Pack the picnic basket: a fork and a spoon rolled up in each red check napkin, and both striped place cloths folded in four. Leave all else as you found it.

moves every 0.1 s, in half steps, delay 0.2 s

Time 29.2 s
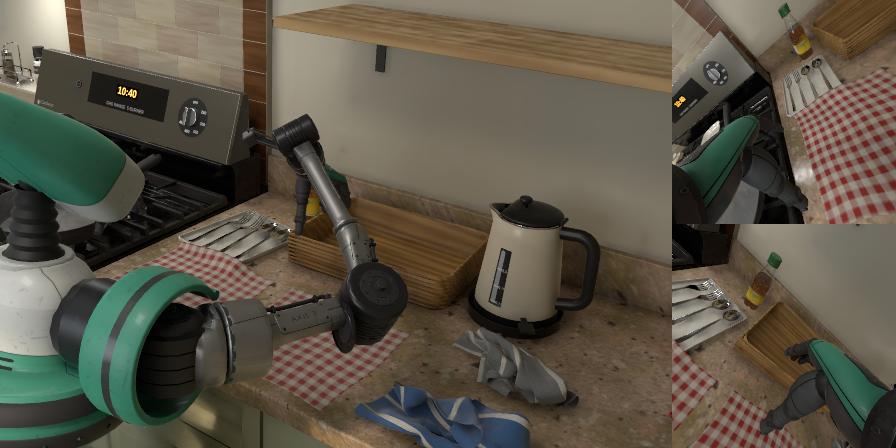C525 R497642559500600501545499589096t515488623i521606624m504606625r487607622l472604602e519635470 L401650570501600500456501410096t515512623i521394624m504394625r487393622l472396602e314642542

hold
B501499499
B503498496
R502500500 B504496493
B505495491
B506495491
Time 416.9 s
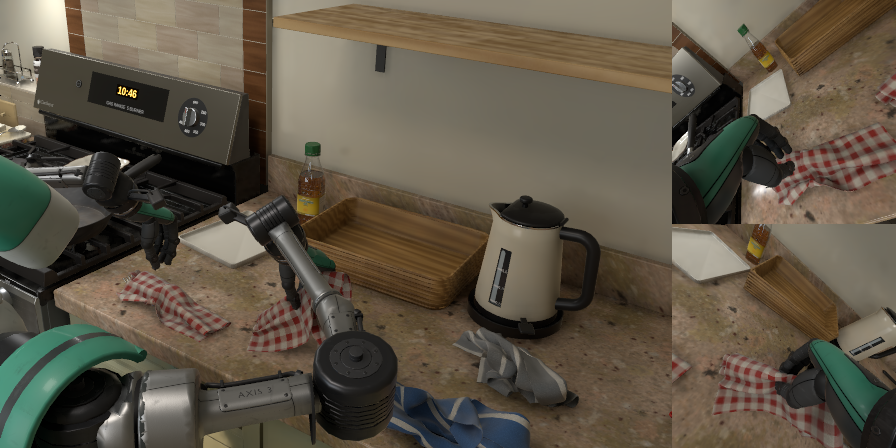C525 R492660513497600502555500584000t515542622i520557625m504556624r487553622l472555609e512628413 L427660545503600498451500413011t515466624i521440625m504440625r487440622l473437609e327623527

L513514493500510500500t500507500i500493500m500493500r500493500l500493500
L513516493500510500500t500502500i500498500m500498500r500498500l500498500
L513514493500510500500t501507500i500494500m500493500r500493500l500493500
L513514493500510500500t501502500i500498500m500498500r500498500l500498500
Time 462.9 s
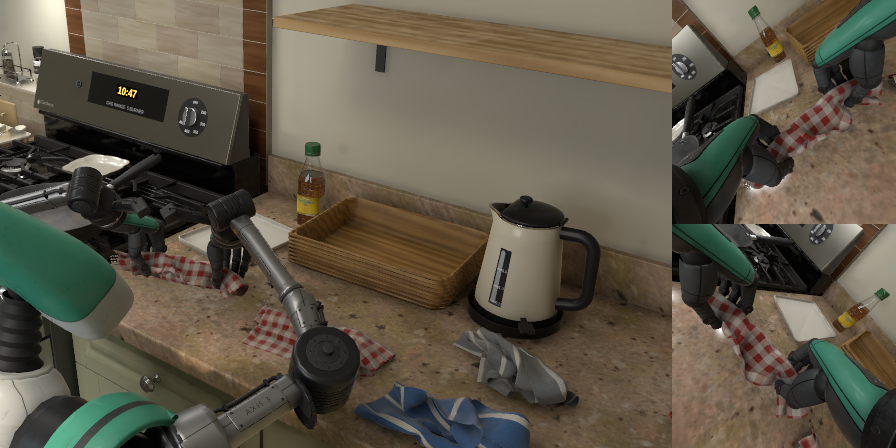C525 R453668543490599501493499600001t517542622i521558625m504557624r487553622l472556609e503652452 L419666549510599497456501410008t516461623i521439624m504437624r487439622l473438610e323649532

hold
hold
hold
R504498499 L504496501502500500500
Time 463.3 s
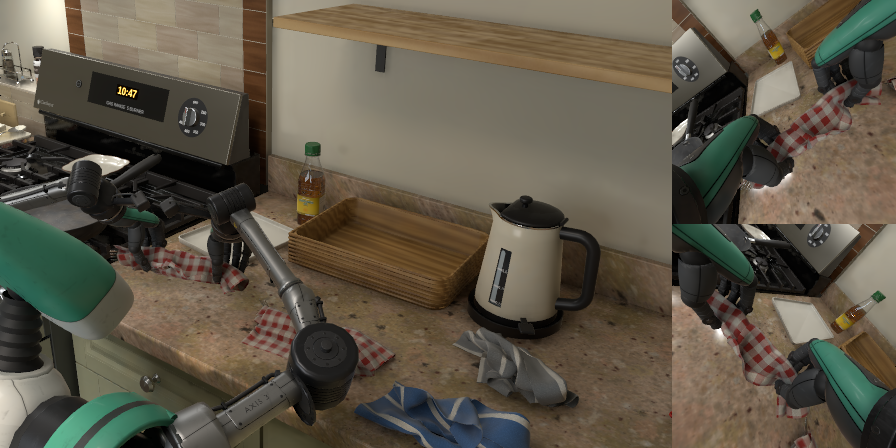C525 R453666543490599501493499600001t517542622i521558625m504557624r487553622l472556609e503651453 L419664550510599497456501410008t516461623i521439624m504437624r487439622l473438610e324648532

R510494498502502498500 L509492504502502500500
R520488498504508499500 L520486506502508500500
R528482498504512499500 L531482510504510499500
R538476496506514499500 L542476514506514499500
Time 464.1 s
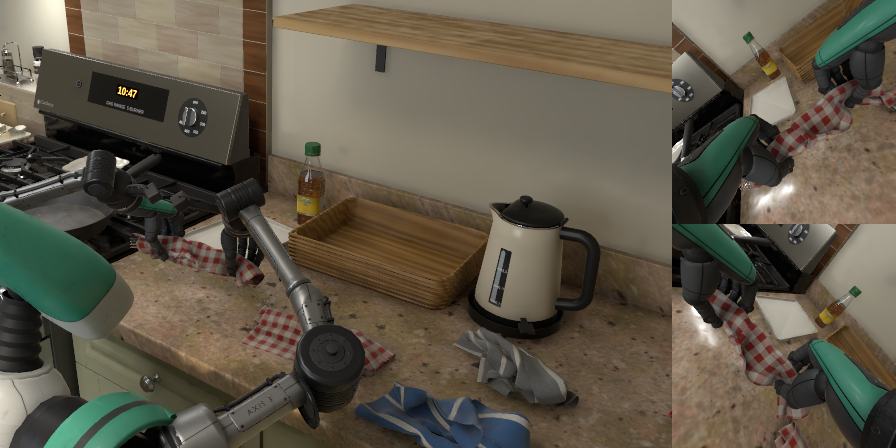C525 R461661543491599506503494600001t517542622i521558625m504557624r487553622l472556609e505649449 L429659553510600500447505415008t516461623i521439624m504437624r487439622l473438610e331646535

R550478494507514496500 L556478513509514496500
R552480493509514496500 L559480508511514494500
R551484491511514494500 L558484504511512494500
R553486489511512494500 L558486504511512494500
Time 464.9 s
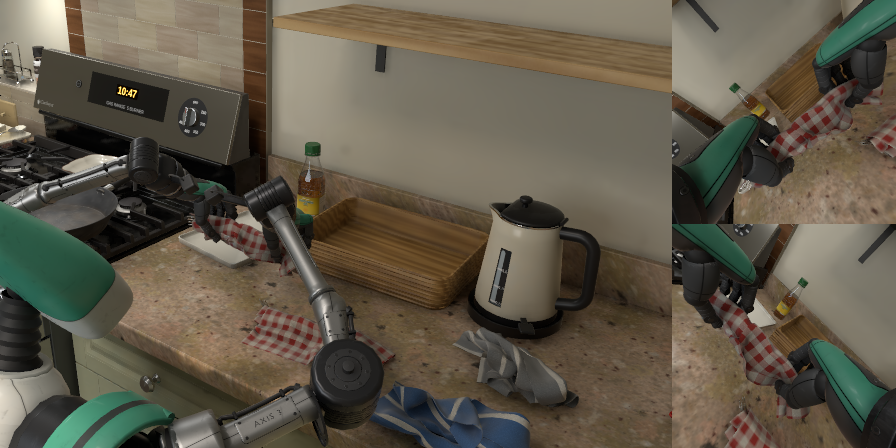C525 R483652541499598521524480595001t516542622i521558625m504557624r487553622l472556609e511648438 L454651557516598510430519431008t517461623i521440624m504437624r487439622l473438610e349642537

R516494497504504497500 L516494501504504497500
hold
L502498500m500503499
Ll500501500
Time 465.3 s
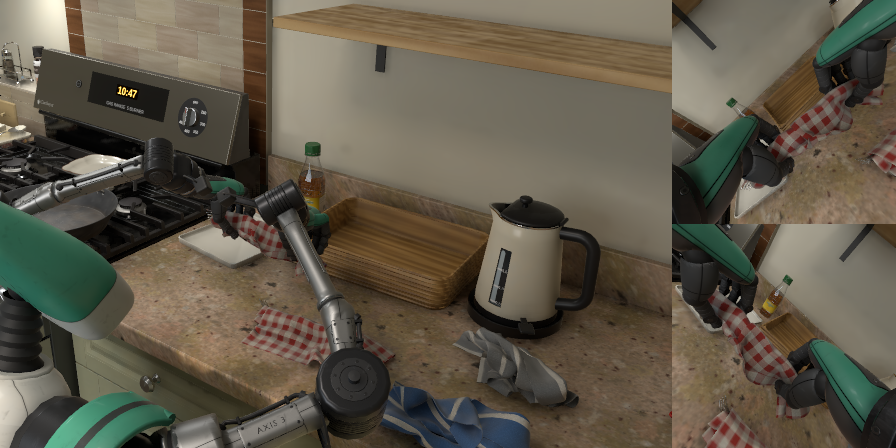C525 R490651540503597525529475593001t516542622i521558625m504557624r487553622l472556609e513648435 L461649558519597514428524435008t517461623i521440624m504437624r487439622l473438610e354641537

hold
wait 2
B501499500
B502497500
B504496500
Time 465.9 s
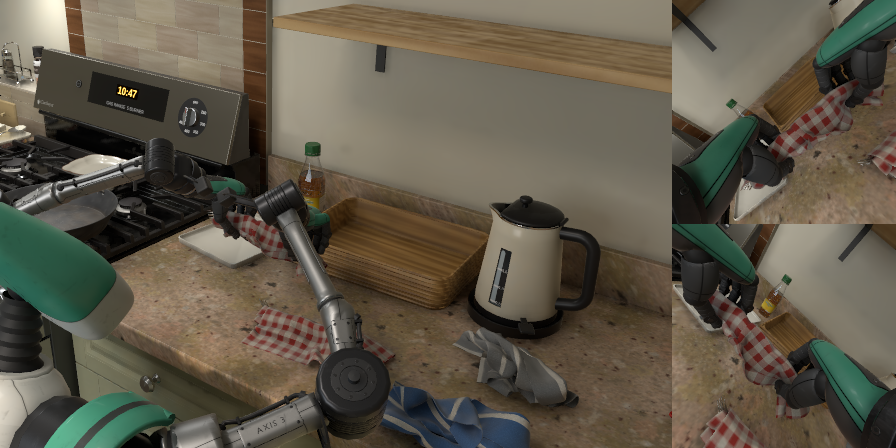C525 R490651540504597525529475592001t516542622i521558625m504557624r487553622l472556609e513648435 L461649558520597514428524435008t517462623i521440624m504438624r487439622l473439610e354641537

B504496500
B505495500
B506494501
B507494501
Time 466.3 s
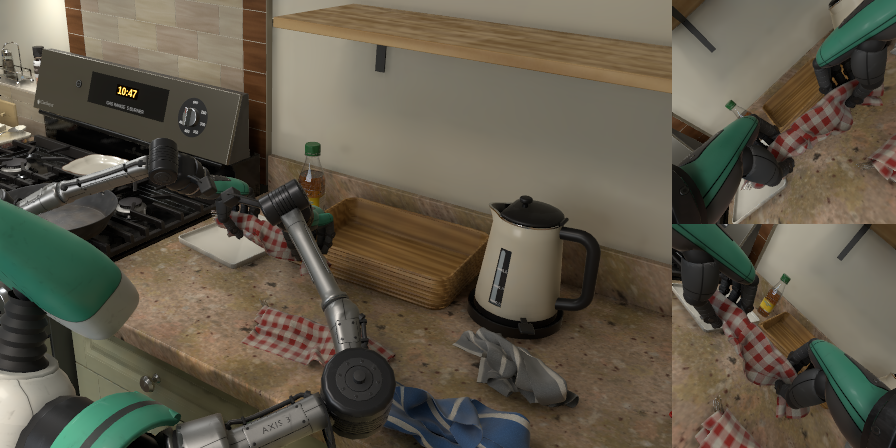C525 R492651540504597525529475592001t516542622i521558625m504557624r487553622l472556609e515648435 L463649558520597514428524435008t517462623i521440624m504438624r487439622l473439610e356641537

B506494500
B507493500
B507492500
B508492500
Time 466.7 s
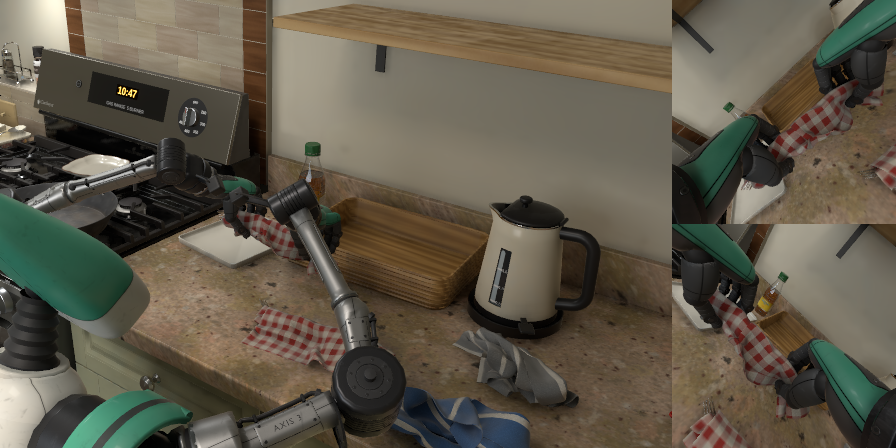C525 R495651541504597525529475593001t516542622i521558625m504557624r487553622l472556609e518648436 L467649559520597514428524435008t517462623i521440624m504438624r487439622l473439610e360641538

B508493500
B507493500
B507493500
B507493501
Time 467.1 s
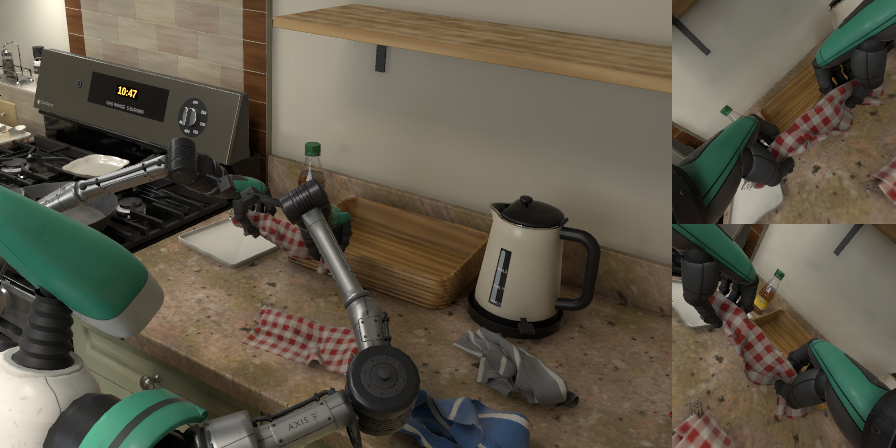C525 R500651542503597525529475592001t516542622i521558625m504557624r487553622l472556609e523648437 L471649560520597514428524435008t517462623i521440624m504438624r487439622l473439610e364641539

B506494501
B505494500
B505495500
B504496500
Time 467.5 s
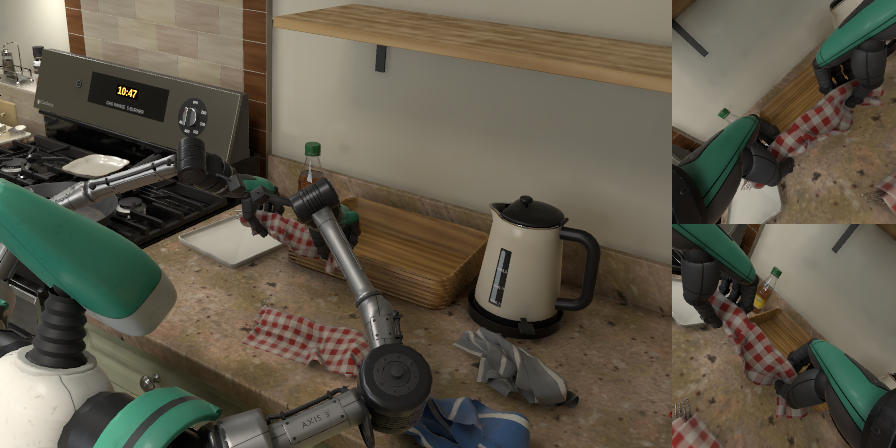C525 R504651543503597525529475593001t516542622i521558625m504557624r487553622l472556609e527648438 L475649561520597514428524435008t517462623i521440624m504438624r487439622l473439610e368641540

B503497500
B503498500
hold
B501499500
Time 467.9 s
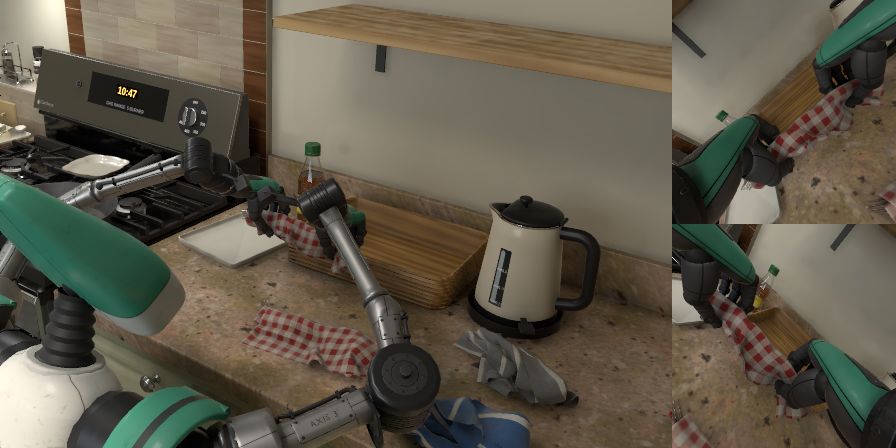C525 R506651543503597525529475593001t516542622i521558625m504557624r487553622l472556609e529648438 L477649562520597514428524435008t517462623i521440624m504438624r487439622l473439610e370641540

hold
B501498500
B502497500
B504496500
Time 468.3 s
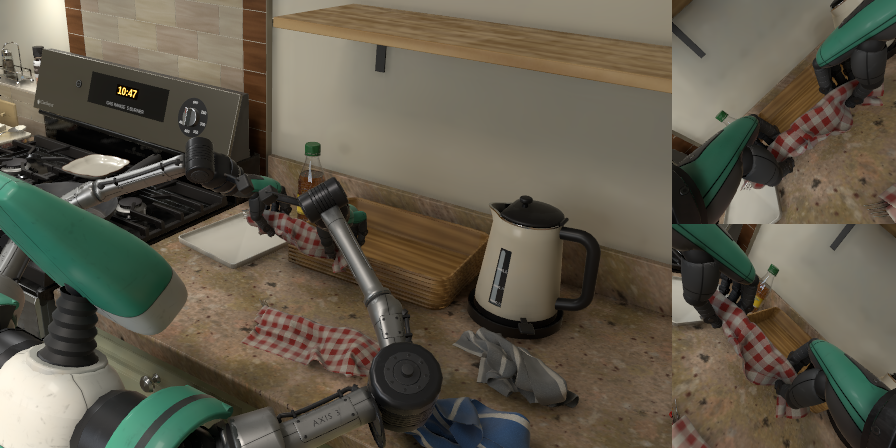C525 R507651544503597525529475593001t516542622i521558625m504557624r487553622l472556609e530648439 L478649562520597514428524435008t517462623i521440624m504438624r487439622l473439610e371641541

B505496500
B506495500
B506494500
B506493500
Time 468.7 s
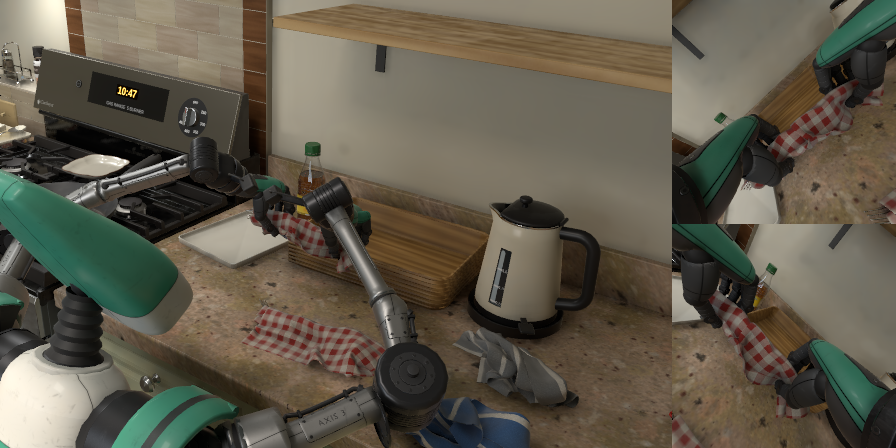C525 R509651544503597525529475593001t516542622i521558625m504557624r487553622l472556609e532648439 L480649562520597514428524435008t517462623i521440624m504438624r487439622l473439610e373641541

B507493501
B508493501
B508492500
B507492500
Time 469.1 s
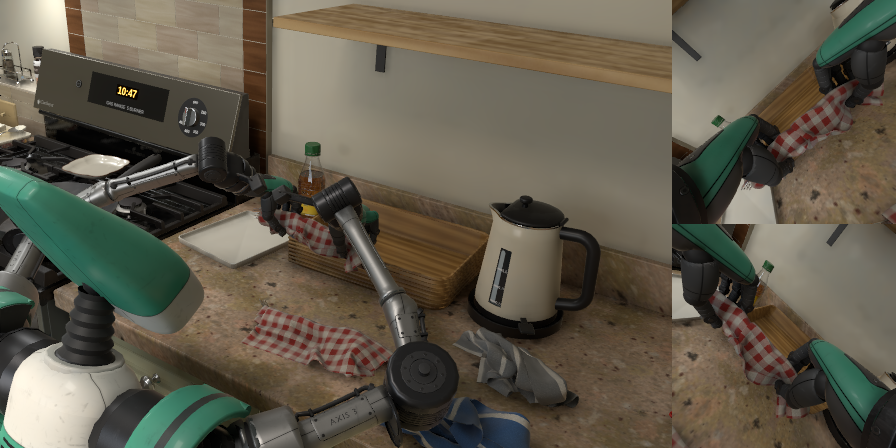C525 R512650545503597525529475593001t516542622i521558625m504557624r487553622l472556609e536648440 L484649563520597514428524435008t517462623i521440624m504438624r487439622l473439610e377641542

B507493500
B507493500
B507493500
B506494501
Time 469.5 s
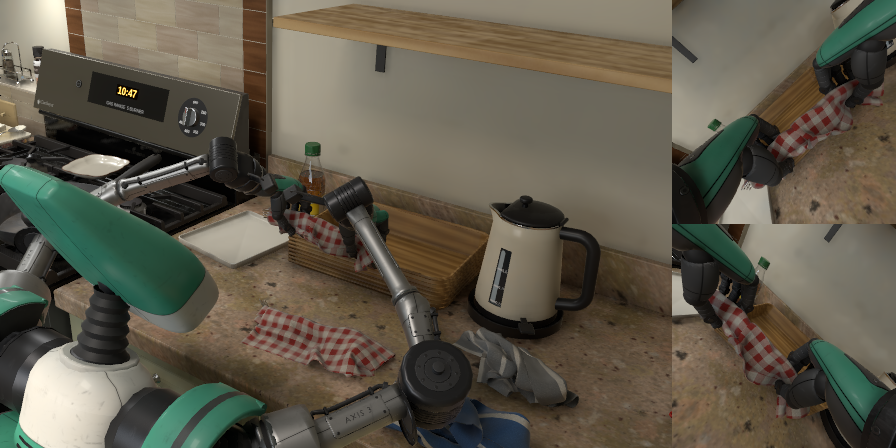C525 R517651546503597525529475593001t516542622i521558625m504557624r487553622l472556609e540648441 L488649564520597514428524435008t517462623i521440624m504438624r487439622l473439610e381641543

B505495500
B504495500
B504496500
hold
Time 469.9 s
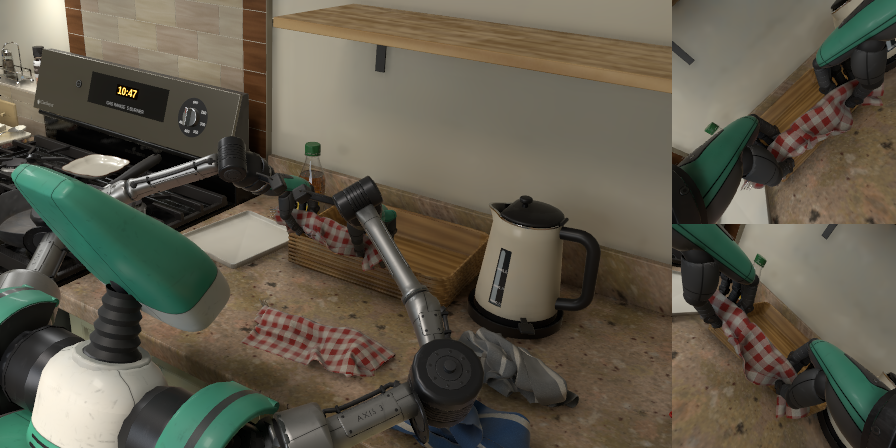C525 R521651547503597525528475593001t516542622i521558625m504557624r487553622l472556609e544648442 L492649565520597514428524435008t517462623i521440624m504438624r487439622l473439610e385641544

B502499500
hold
B501499500
B502498500
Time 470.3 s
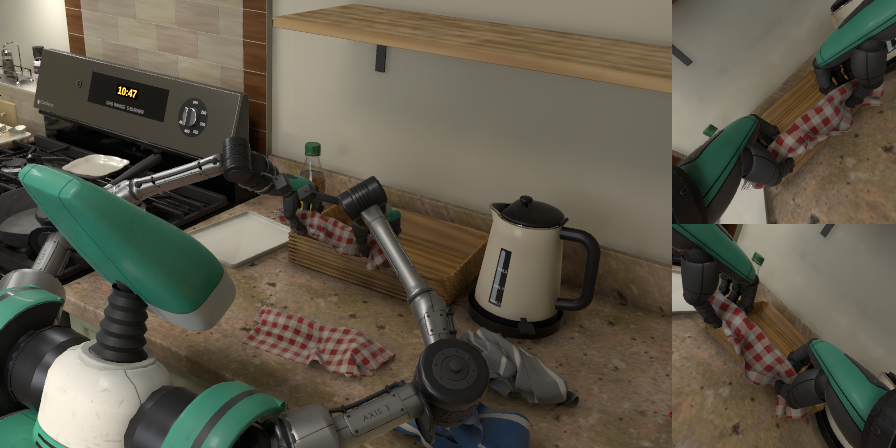C525 R522651547503597525528475593001t516542622i521558625m504557624r487553622l472556609e545648442 L493649565520597514428524435008t517462623i521440624m504438624r487439622l473439610e386641544

B503496500
B504495500
B506494500
B507494500
